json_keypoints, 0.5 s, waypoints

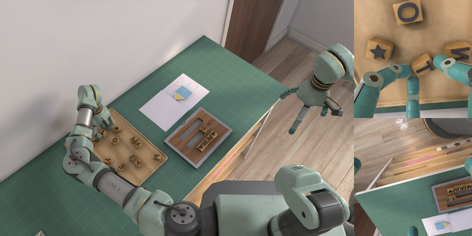R 423 -179 307, 0 0 -100, 0 100 0, 142, tips 0 -82 147, 71 41 147, -71 41 147. L 512 556 33, 0 0 -100, -94 34 0, 26, tips 0 39 147, 10 -6 147, -10 -6 147. Base. Camera -81 235 1046, 54 0 -84, 1 -100 1
{"right": {"points": [423.7, -179.4, 426.6, 423.1, -260.5, 306.6, 423.4, -98.4, 306.6], "thumb": [0.0, -81.8, 146.7], "index": [70.7, 40.7, 146.7], "middle": [-70.8, 40.7, 146.7]}, "left": {"points": [512.5, 556.9, 152.9, 490.9, 564.2, 32.9, 534.0, 548.7, 32.9], "thumb": [0.0, 39.4, 146.8], "index": [9.6, -6.1, 147.1], "middle": [-10.3, -5.9, 146.9]}, "base": [0.0, 0.0, 0.000]}

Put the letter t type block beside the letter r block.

{"right": {"points": [423.2, -179.7, 426.7, 422.8, -260.6, 306.7, 423.1, -98.5, 306.8]}, "left": {"points": [512.0, 556.7, 148.8, 493.8, 562.7, 28.8, 530.1, 549.7, 28.8], "thumb": [0.0, 34.4, 146.8], "index": [6.6, -4.1, 147.1], "middle": [-7.3, -3.9, 146.9]}}
